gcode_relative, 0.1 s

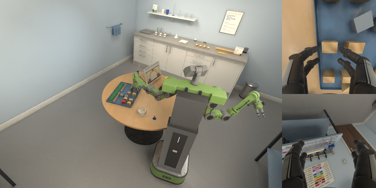R 267 -711 343, 24 -66 -71, 94 -3 34, 126, tips 18 -74 147, 18 74 147, -18 74 147, -18 -74 147. L 426 674 59, -1 0 -100, -1 100 0, 51, tips 18 34 147, 18 -33 147, -18 -33 146, -18 33 146. Base. Camera -1178 128 1332, 76 22 -61, 31 -95 6

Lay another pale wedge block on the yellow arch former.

T2 G91 G1 X0.2 Y0.0 Z-5.8 A0.0 B0.0 C0.0 S49.9
T2 M100 (thumb) 0.0 -1.8 0.8
T2 M100 (index) 0.0 1.8 0.8
